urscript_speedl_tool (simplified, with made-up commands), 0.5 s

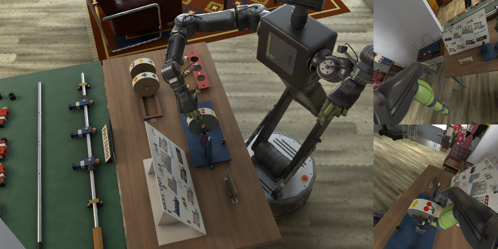R -11 1364 1172, 35 93 7, 21 -1 -98, 32, tips 15 23 124, 23 69 125, 6 70 125, -10 43 56, -22 42 51. L 442 1085 925, 0 100 0, 80 0 61, 96, tips 15 12 123, 24 -105 124, 6 -106 125, -10 -40 67, -21 -39 59. Base. Camera 2392, -3 77 63, 100 4 0

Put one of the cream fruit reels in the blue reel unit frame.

right: speedl(in_tool([-0.013, 0.000, 0.039, 0.04, -0.01, 0.01]), a=5)
right: rq_move(211)
right: set_thumb([0.000, 0.000, 0.000])
right: set_index([0.000, 0.000, 0.000])
right: set_middle([0.000, 0.000, 0.000])
right: set_ring([0.000, 0.000, 0.000])
right: set_little([0.000, 0.000, 0.000])
left: speedl(in_tool([0.000, 0.000, 0.000, 0.00, 0.00, 0.00]), a=5)
left: rq_move(0)
left: set_thumb([0.000, 0.000, 0.000])
left: set_index([0.000, 0.000, 0.000])
left: set_middle([0.000, 0.000, 0.000])
left: set_ring([0.000, 0.000, 0.000])
left: set_little([0.000, 0.000, 0.000])
set_base([0.000, 0.000, 0.000])
